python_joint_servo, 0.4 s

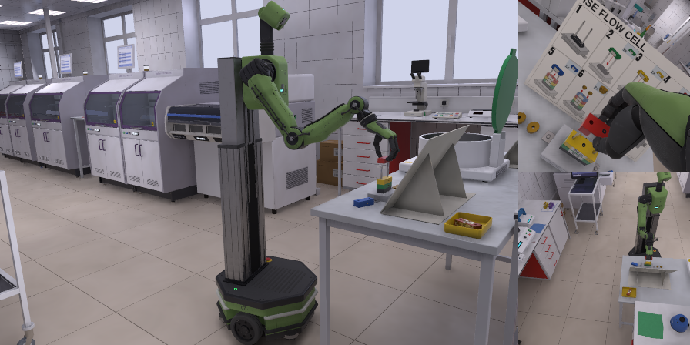R joints 32 6 92 -87 9, 634 -212 157, 1 0 -100, 98 -18 1, 22, tips 15 29 123, 21 66 125, 4 66 124, -12 65 121. Torso joints 745. Base. Camera 924 -1802 456, -45 87 -22, 89 46 -4
arm.servo_j([0.561, 0.107, 1.600, -1.515, 0.158])
arm.gripper.move(0.022)
arm.move_thumb(0.015, 0.029, 0.123)
arm.move_index(0.021, 0.066, 0.125)
arm.move_middle(0.004, 0.066, 0.124)
arm.move_ring(-0.012, 0.065, 0.121)
torso.move(0.745)
base.move(0.000, 0.000, 0.000)

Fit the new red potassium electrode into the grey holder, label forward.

arm.servo_j([0.553, 0.107, 1.588, -1.493, 0.159])
arm.gripper.move(0.008)
arm.move_thumb(0.015, 0.053, 0.115)
arm.move_index(0.021, 0.053, 0.121)
arm.move_middle(0.004, 0.060, 0.122)
arm.move_ring(-0.012, 0.059, 0.120)
